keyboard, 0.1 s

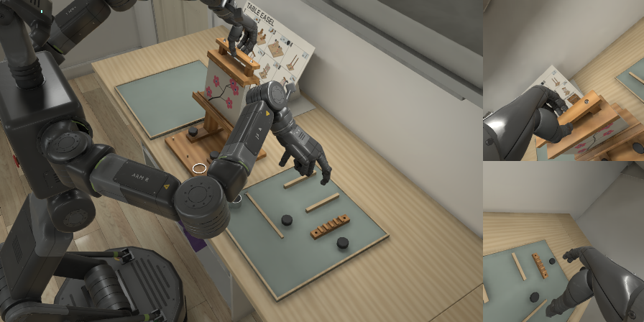R 153 796 776, 0 100 1, 88 0 -48, 96, tips 15 -10 124, 24 104 125, 6 104 126, -10 40 66, -21 39 59. L -5 670 1132, -15 99 1, -84 -12 -53, 23, tips 15 -27 124, 21 -65 125, 4 -65 125, -12 -61 121, -28 -62 109. Base. Camera 1887, 0 70 71, 100 0 0

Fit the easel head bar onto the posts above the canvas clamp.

R> x1 L> z2 thumb -1 17 4 index 0 -10 2 middle -1 -8 2 ring 1 -1 0
